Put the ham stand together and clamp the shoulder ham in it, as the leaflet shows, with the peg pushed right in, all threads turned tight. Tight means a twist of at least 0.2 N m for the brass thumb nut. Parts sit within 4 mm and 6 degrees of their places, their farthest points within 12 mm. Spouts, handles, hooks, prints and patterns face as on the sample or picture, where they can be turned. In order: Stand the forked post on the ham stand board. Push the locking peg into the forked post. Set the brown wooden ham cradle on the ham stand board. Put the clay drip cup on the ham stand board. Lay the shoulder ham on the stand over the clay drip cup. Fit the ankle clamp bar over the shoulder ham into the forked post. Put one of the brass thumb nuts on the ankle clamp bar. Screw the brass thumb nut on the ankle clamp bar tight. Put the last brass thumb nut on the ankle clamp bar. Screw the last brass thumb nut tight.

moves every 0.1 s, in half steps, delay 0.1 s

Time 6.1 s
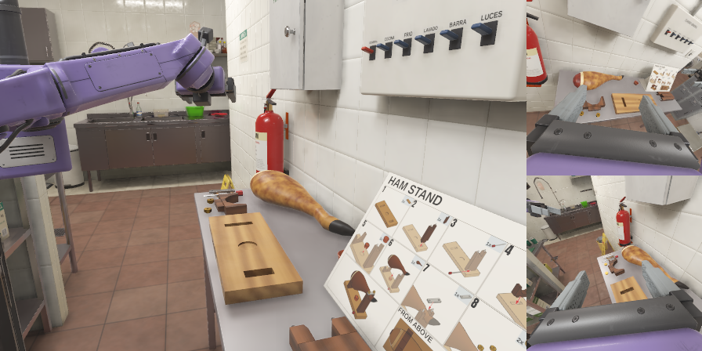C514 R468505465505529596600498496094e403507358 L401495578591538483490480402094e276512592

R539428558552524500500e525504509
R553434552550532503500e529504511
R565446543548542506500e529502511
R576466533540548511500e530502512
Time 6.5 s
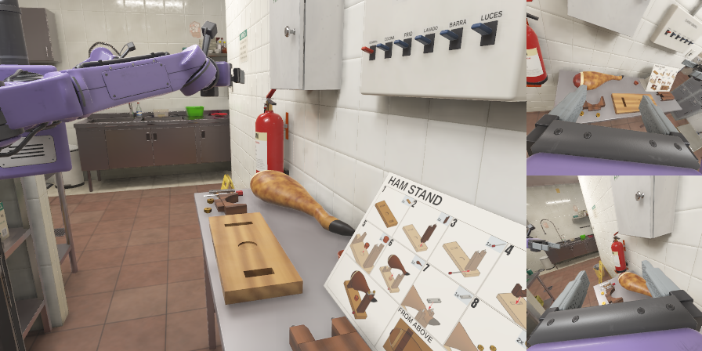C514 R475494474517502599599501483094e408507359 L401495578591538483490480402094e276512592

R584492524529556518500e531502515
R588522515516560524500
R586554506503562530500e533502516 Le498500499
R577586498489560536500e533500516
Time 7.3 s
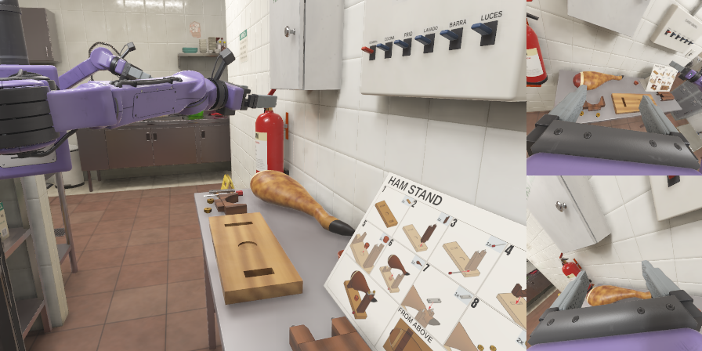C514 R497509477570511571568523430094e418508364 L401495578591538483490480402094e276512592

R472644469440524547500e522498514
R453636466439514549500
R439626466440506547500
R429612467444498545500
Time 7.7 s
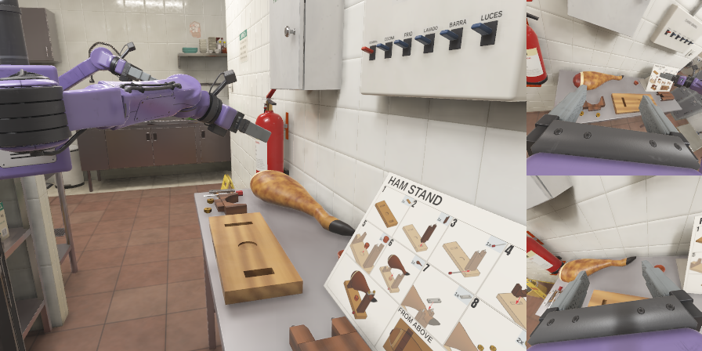C514 R493531472571548552553514416094e421507366 L401495578591538483490480402094e276512592

R426594470450494542500
R432574474458492537500
R441556477466492531500
R452540482476492523500
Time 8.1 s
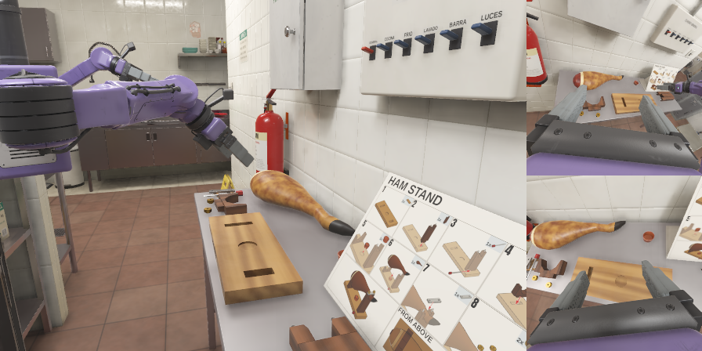C514 R482546467556574537553503415094e423507367 L401495578591538483490480402094e276512592

R467526489483494515500
hold
R492506497
hold
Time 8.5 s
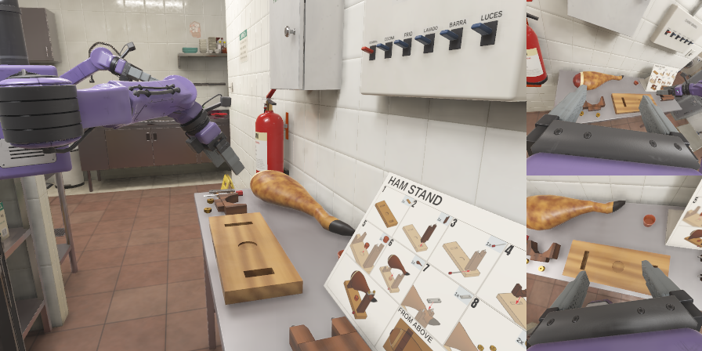C514 R477550465548582532556500417094e424507368 L401495578591538483490480402094e276512592

hold
B499500499
B493500491
B481500475
R498498496 B466501456
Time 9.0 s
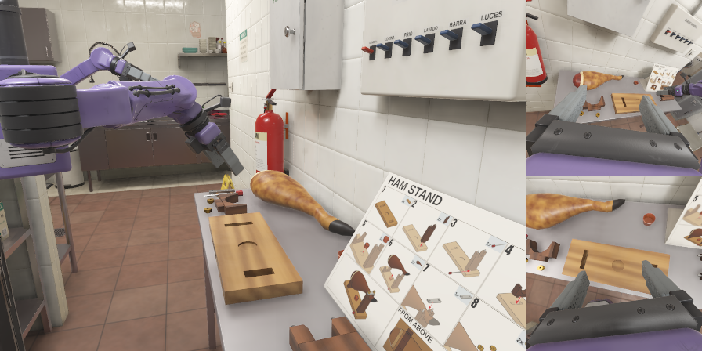C514 R477550464548582531555500417094e423507367 L401496577591538482489480403094e276512592

R493496489 L492494490 B455502441
B447503431
R494496491501502498500 L494496491 B445504429
B447503432
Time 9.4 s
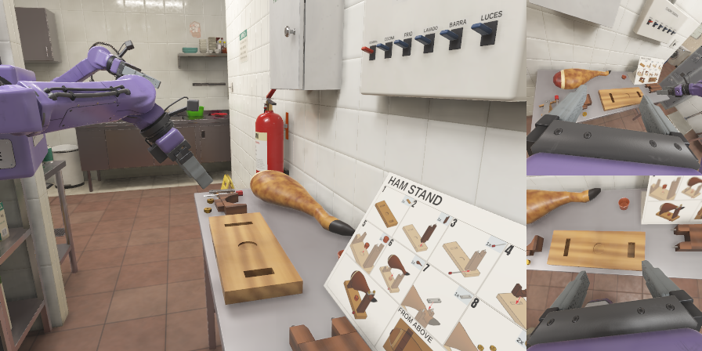C514 R460550434552582524542500409094e392507347 L402495557587538469475480405094e281512591

B454503442
B464502455
R504502505 B477501471
R507502504 L504502505 B492501490
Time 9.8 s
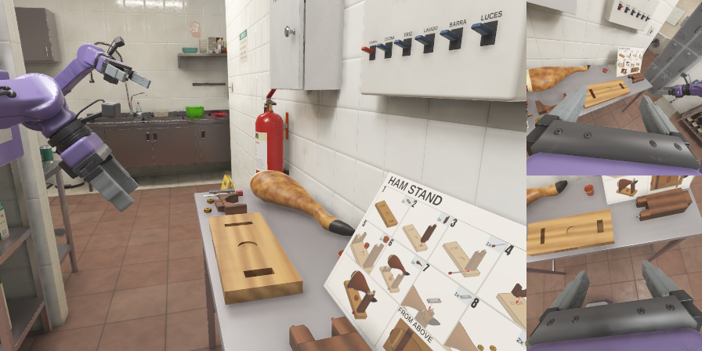C514 R434550403556582514525500403094e353507329 L398495534580538454459481411094e286512589

R509504508 B507500497
B520500494
B532500487
B542500482
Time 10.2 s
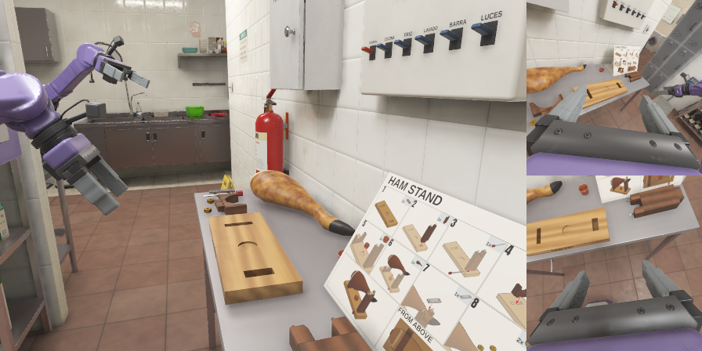C514 R433550401556582513522500403094e351507328 L401495533579538453457481412094e290512589

R504502498 B552499478
B560499475
R504502498 B565499474
B569499473
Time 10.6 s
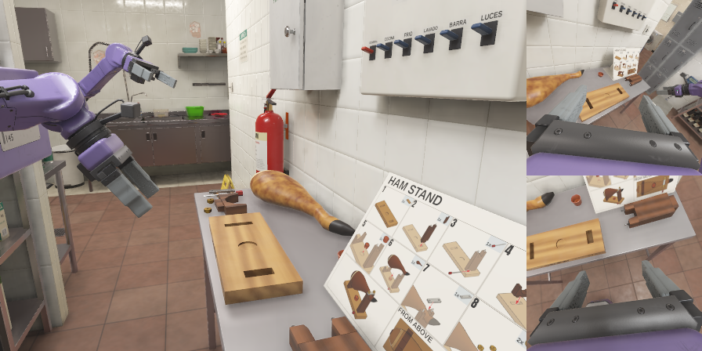C514 R450550398557582509517500401094e364507330 L425495531577538448452481415094e317512594

B570498472
L501500498 B569498473
B565498475
B560499478
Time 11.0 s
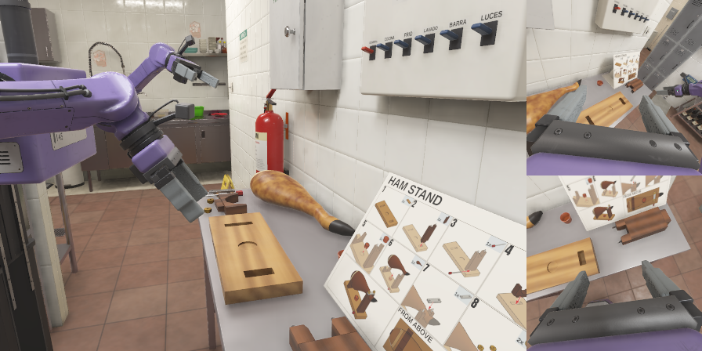C514 R474550392557582505509500400094e381507331 L459496527572538442445480419094e355512598

B552499481
B543499484
R494496501500498500500 B532499487
B520500493
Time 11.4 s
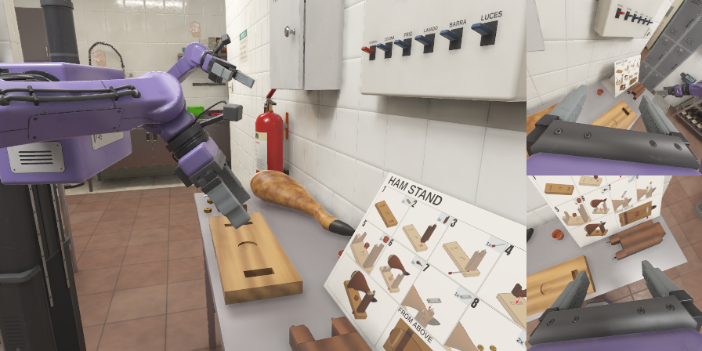C514 R492550386557582502503500400094e396507331 L485496522569539438441480422094e385512599

L491496499
hold
hold
hold
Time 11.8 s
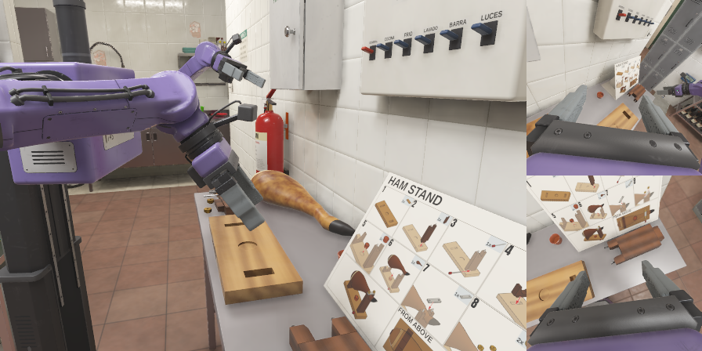C514 R496550385557582502503500400094e399507331 L491496520568539437440480423094e392512599

hold
hold
hold
hold
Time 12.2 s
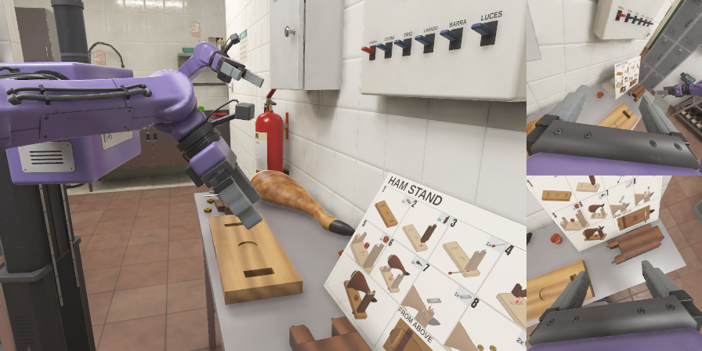C514 R495550385557582502503500400094e399507331 L490495521568538438440480423094e392512599

hold
R500502500499496502500
R504508500496492502460
R509518501492484505500
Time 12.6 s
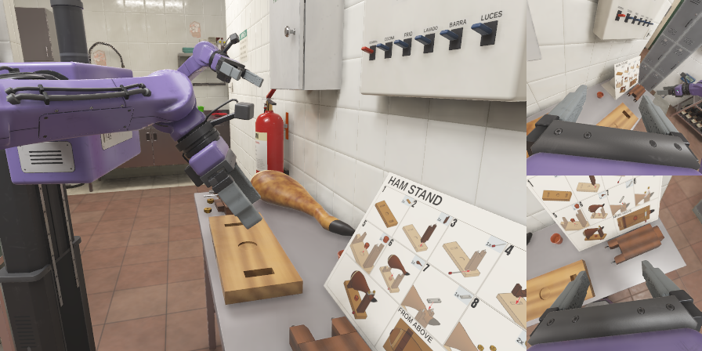C514 R495550385557582502503500400094e399507331 L490495521568538438440480423094e392512599

R511526502489476507500
R512532503486468510500
R515538502485462512500
R515542502483458513500
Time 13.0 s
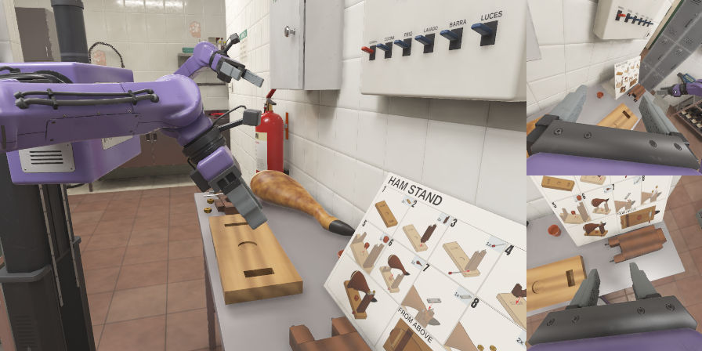C514 R497553385554584504514495401054e401507331 L490495521568538438440480423094e392512599

R518544502482456514500
R518544502480456513500
R518544502482456514500
R516544501482456514500
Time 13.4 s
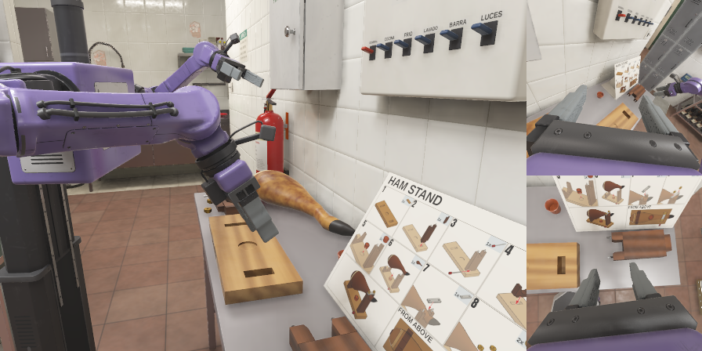C514 R499560386546588507538488408054e407507331 L490495521568538438440480423094e392512599

R516544501483456513500
R516544501483456513500
R516544501481456512500
R517542499480456513500
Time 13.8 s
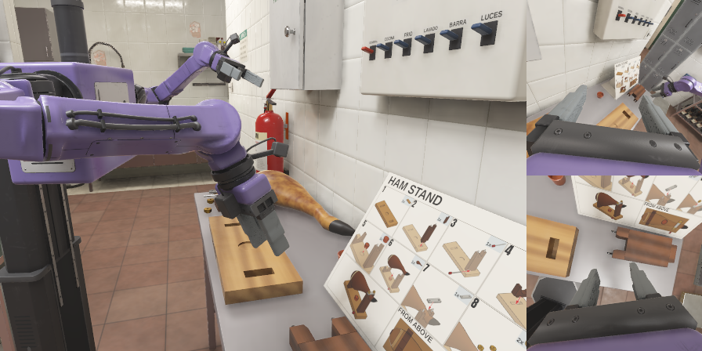C514 R501566386538592508557483419054e413507333 L490495521568538438440480423094e392512599

R517542499480456513500
R517542499482456514500
R517542499482456514500
R516544501482456514500
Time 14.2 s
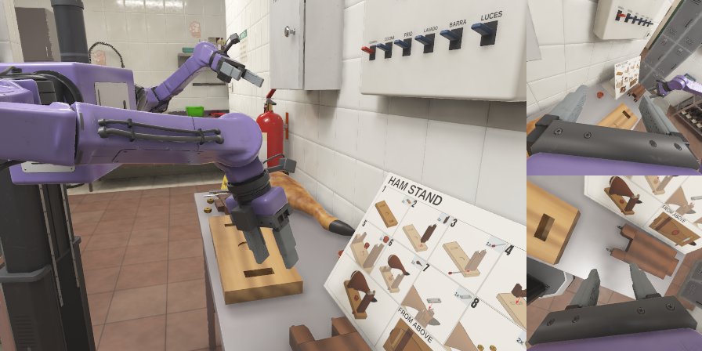C514 R505574386529596506578480440054e421507335 L490495521568538438440480423094e392512599

R517542499482456514500
R517542499480456513500
R517542499480456513500e545508526
R517542499481456512500
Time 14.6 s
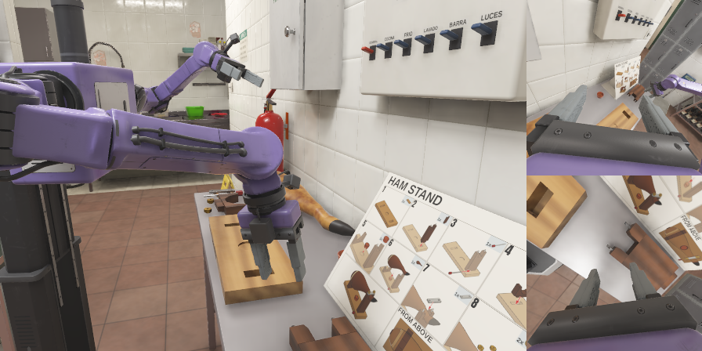C514 R507581385520598502591483463054e429507339 L490495521568538438440480422094e392512599

R518542497483456513500
R518542497482456514500
R518542497482456514500
R518542497482456514500
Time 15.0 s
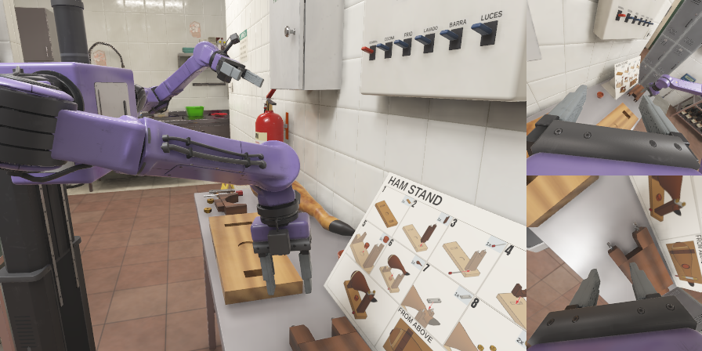C514 R510588385513599496598487487054e436508343 L490495521568538438440480423094e392512599

R517542496481456512500
R517538496483458513500
R515534495484464511500
R514524497487472509500
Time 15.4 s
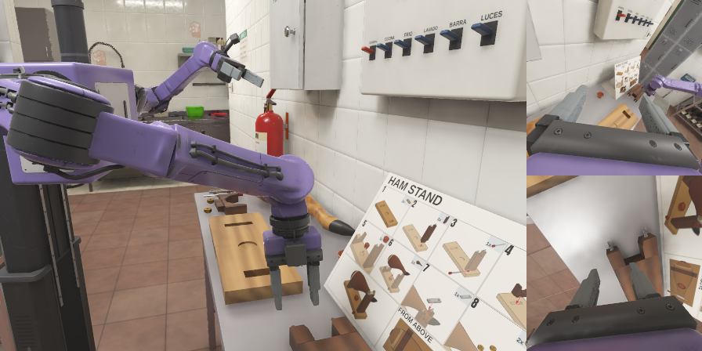C514 R513594385507599488599495512054e443509349 L490495521568538438440480422094e392512599

R508518498492482505500
R506508499496490502500
hold
R500500500
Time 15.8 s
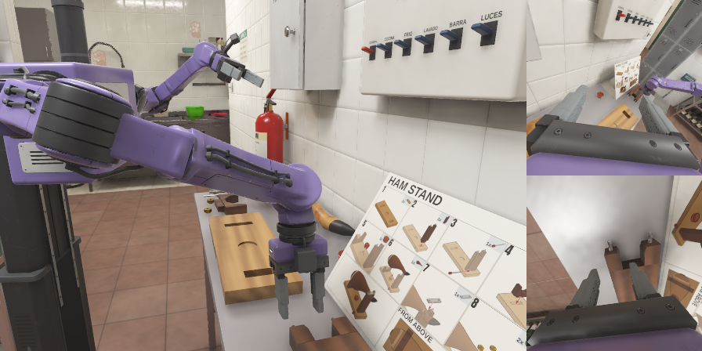C514 R515598384505599484597500525054e447510352 L490495521568538438440480423094e392512599

R500500500
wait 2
R500506500
R498512499
R499524497500498500500
R500536496
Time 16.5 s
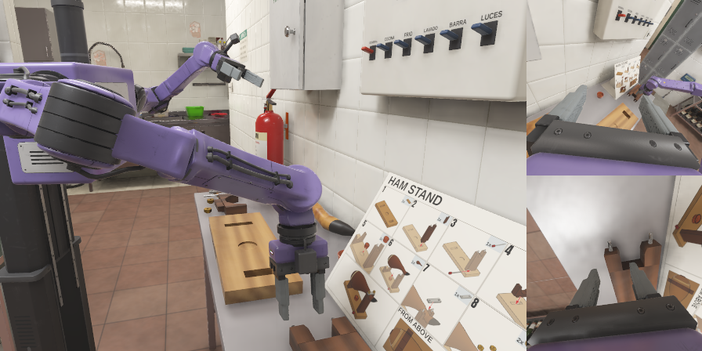C514 R515598384505599484597500526054e447510352 L490495521568538437440480423094e392512599

R501550494
R500560496
R501560494
R500556496
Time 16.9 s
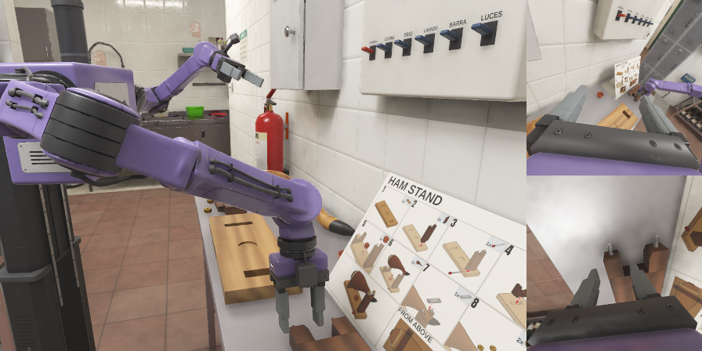C514 R515605383505599483596500527054e448513354 L490495521568538438440480423094e392512599

R500542496498500499500
R499530497
hold
hold
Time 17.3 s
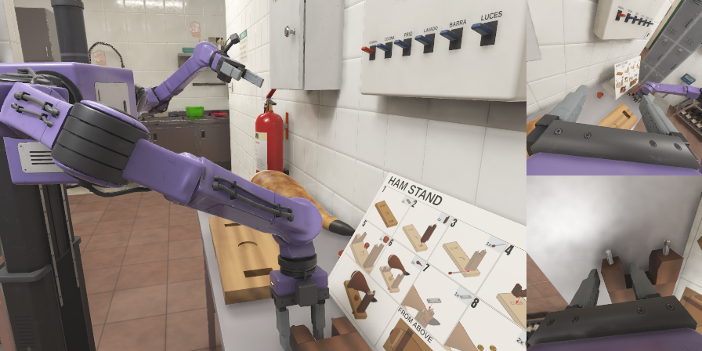C514 R515613383505598483596500527054e450516356 L490495521568538438440480423094e392512599

hold
hold
R500500500500498500476
hold
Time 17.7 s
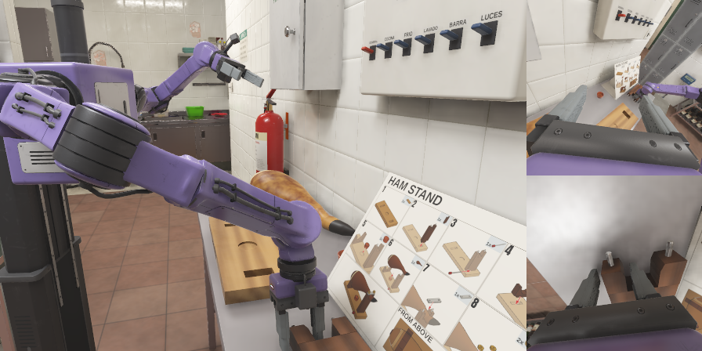C514 R515614383505598483596500527053e450517356 L490495521568538438440480423094e392512599

hold
R500500500500500500500
hold
R500500500500500500494
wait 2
R501492498 L497510508501498503500
R502482497 L497522520502496508500
R503462492e490488486 L494546539507492516500e482522498
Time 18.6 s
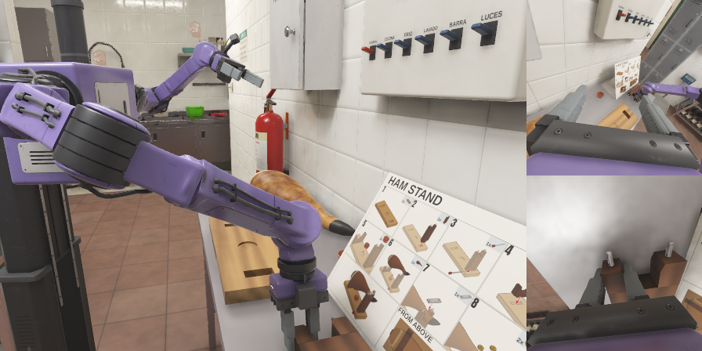C514 R515614383505598483596500527035e450517356 L490496521568539438440480422094e392512599

R502442489500502500500 L490570557508488524500e475524494
R503422483 L487594577511484531500
R505408477 L484608589512482538500
R509402470502502501500 L482616597514480542500
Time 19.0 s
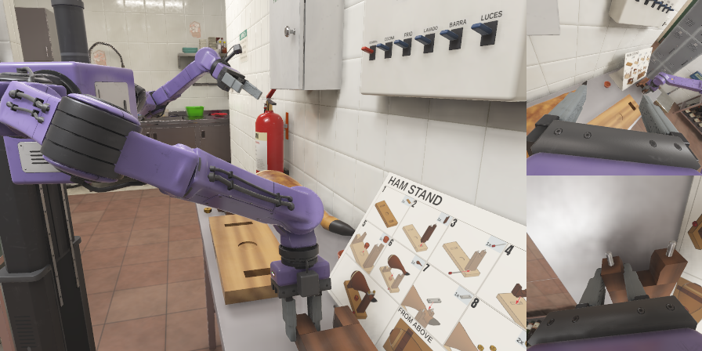C514 R516605381505598483596500527035e448514353 L489507530566550444448477418094e388517598

R511402464504502500500 L481620602516478543500
R512406458508502503500 L481622602516478543500
R512410451512500503500 L481622602516478543500
R513416445518500504500 L480622600516480543500
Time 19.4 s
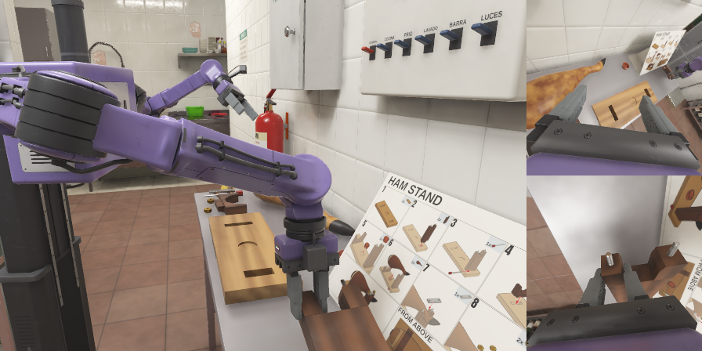C514 R517590375504599486596500527034e444507349 L486526546559568456464473411094e382522597

R514422443526502507490 L478620602516478543500
R517426440534502510500 L477620601516478543500
R516430441539502513500 L477620601516478543500
R510430457542500512500 L478618599516480543500
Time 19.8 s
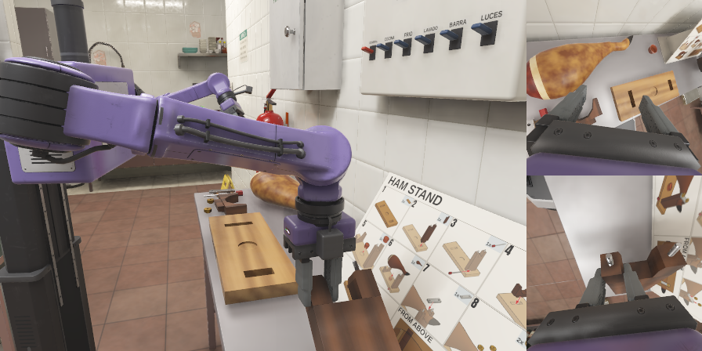C514 R519578366500600501596500527034e440504346 L483545562546583468481474405094e379522596

R501428479544498513500 L478618599516480543500
R484424518545496511500 L477616601516478543500
R470420552545496511500 L476618603516478543500
R453424582544496509500 L476616603516478543500
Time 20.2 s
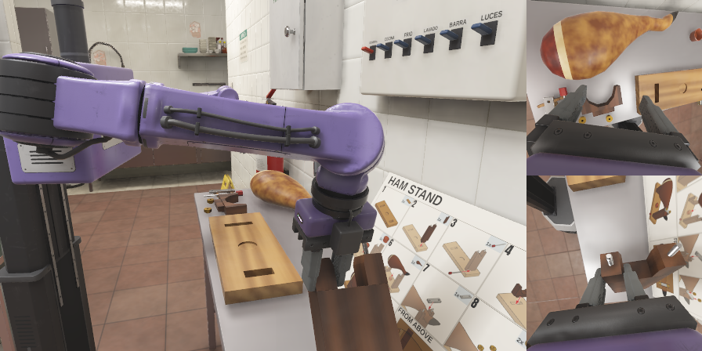C514 R519567363492596526596500528034e440503346 L480564577528594479497479402094e381518597

R441430602544496509500 L474614602516478543500
R430440612543498510500 L474614602517480541500
R424450618540500511500 L475612600515480540500
R418456619539504513500e447518467 L477604594514480537500
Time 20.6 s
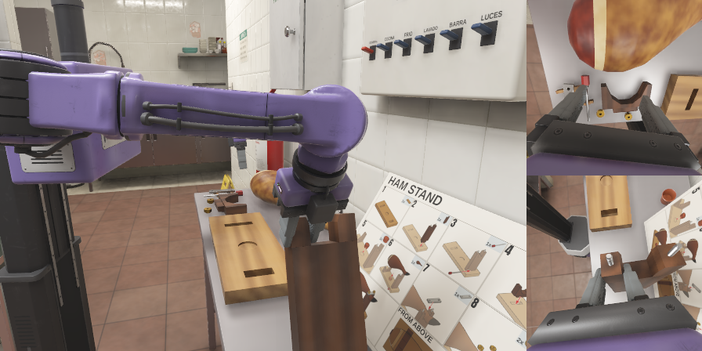C514 R510557379487586549596499529034e436502343 L477582593507599489512488401094e389513599

R417460618538506512500e445520468 L480592584514482535500
R419460610535508512500 L485570566512486526500
R428462596531508510500 L489548545508490517500
R444468574524508508500 L494526525
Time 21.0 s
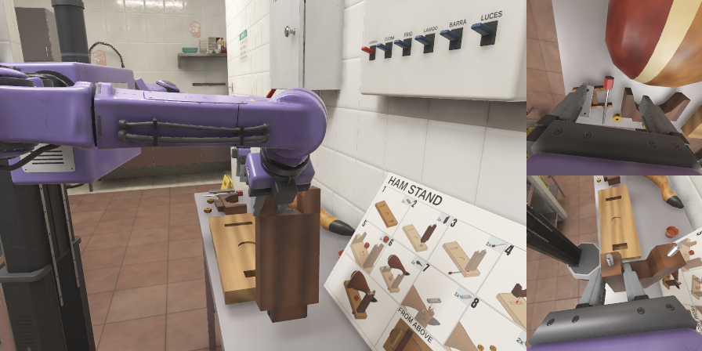C514 R498551397483574565597499526034e428505338 L474596606489599495522498403094e403506598

R459476550516506505500 L497512512502498504500
R476484527
R486492515
R496496507
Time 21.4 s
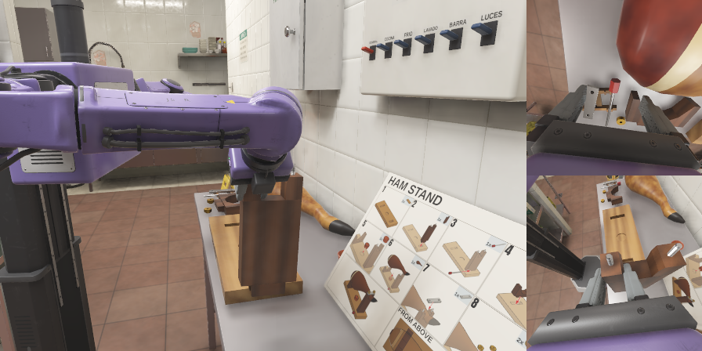C514 R492548405483567572597500523034e423505336 L473599608486599496524500403094e407505597

hold
hold
R498496499503500499500
hold
R498498499
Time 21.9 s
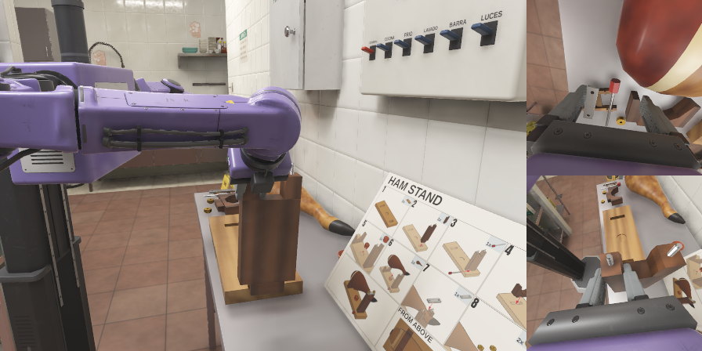C514 R492548406483567572597500523034e423505336 L473599608486599497524500403094e407505597

hold
hold
R497498508
R496498518502500497500
